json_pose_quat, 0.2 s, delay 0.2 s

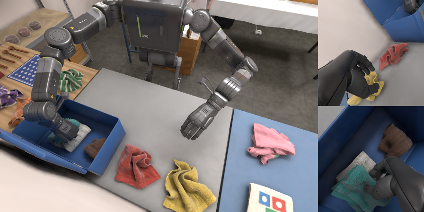R 612 -280 858, -8 -60 -79, 10 79 -61, 8, tips 17 35 124, 21 59 126, 4 58 125, -13 53 123, -28 53 109. L 512 265 943, 30 -22 -93, -76 53 -37, 30, tips 15 -24 124, 21 -70 125, 4 -69 125, -12 -70 122, -27 -71 110. Base. Camera 785 213 1514, -53 -14 -84, -24 97 0
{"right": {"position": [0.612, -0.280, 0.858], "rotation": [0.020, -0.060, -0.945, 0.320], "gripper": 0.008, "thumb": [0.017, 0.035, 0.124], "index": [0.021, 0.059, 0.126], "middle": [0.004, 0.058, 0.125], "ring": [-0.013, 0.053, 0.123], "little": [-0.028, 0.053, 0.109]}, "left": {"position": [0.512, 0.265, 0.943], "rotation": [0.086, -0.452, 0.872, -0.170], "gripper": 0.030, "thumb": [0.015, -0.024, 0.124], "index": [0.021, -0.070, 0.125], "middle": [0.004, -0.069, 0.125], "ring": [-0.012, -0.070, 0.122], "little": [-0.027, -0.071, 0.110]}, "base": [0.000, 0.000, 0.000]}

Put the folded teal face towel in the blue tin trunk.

{"right": {"position": [0.615, -0.266, 0.842], "rotation": [0.018, -0.060, -0.956, 0.286], "gripper": 0.000, "thumb": [0.019, 0.064, 0.112], "index": [0.020, 0.042, 0.119], "middle": [0.005, 0.049, 0.121], "ring": [-0.012, 0.053, 0.122]}, "left": {"gripper": 0.031, "index": [0.021, -0.069, 0.125], "little": [-0.027, -0.072, 0.109]}}
